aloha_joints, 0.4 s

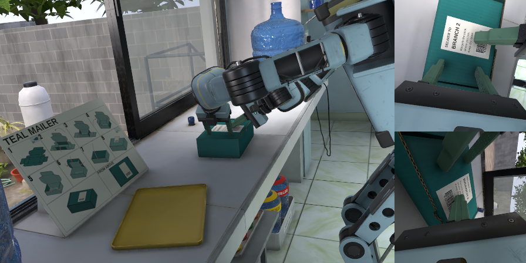R joints 65 9 -77 105 -15 -89 -15, 506 35 86, 85 5 -52, 52 3 85, 0. L joints 101 39 -93 92 98 -55 -42, 533 112 87, 3 -49 -87, -100 -4 -2, 70. Torso joints 426. Base. Camera 62 1327 524, 40 -86 -31, -92 -38 -11
[1.757, 0.686, -1.615, 1.604, 1.702, -0.961, -0.727, 0.63, 1.134, 0.163, -1.345, 1.830, -0.256, -1.549, -0.270, 0.00, 0.426, 0.000, 0.000, 0.000]

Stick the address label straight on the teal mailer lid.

[1.750, 0.675, -1.616, 1.584, 1.714, -0.969, -0.738, 0.64, 1.094, 0.169, -1.373, 1.904, -0.294, -1.616, -0.265, 0.00, 0.425, 0.000, 0.000, 0.000]
